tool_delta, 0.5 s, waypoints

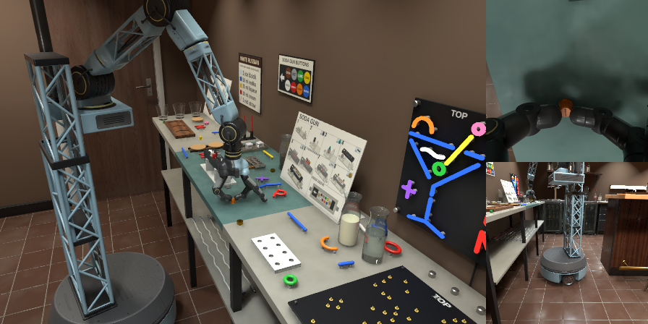R -37 641 1202, 0 100 1, 97 0 24, 8, tips 0 -18 157, 30 111 168, 0 13 159, -30 114 165. Base. Camera 1554, 0 37 93, 100 0 0

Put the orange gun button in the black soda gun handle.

R505500460500500500492t500502499i500500499m500496499r500489507 B500500500
